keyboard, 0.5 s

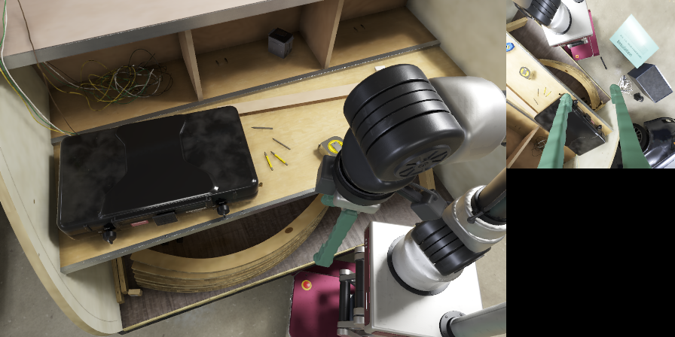R 108 490 198, -5 100 5, -21 4 -98, 78. Camera 951, 0 85 52, 100 1 0

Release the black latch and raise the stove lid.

> a70 f81 w20 i10 e11 j11
